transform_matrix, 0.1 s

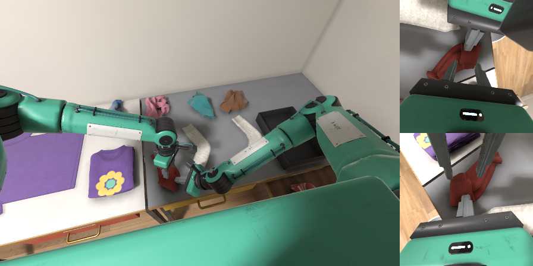R 398 16 824, 39 66 -64, 87 -50 1, 0. L 425 44 879, -16 10 -98, -86 48 19, 44. Base. Head -12 54. Camera 127 -16 1512, 57 -12 -81, -21 -98 0
right matrix: 0.317 0.866 0.388 0.398 0.557 -0.501 0.663 0.016 0.768 0.006 -0.641 0.824; gripper: 0.000
left matrix: -0.491 -0.856 -0.162 0.425 -0.871 0.481 0.097 0.044 -0.005 0.189 -0.982 0.879; gripper: 0.044
base: 0.000 0.000 0.000
head: -0.211 0.942

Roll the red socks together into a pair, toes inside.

right matrix: 0.317 0.865 0.388 0.398 0.558 -0.501 0.662 0.016 0.767 0.007 -0.641 0.824
left matrix: -0.491 -0.867 -0.084 0.415 -0.871 0.488 0.054 0.050 -0.006 0.099 -0.995 0.881
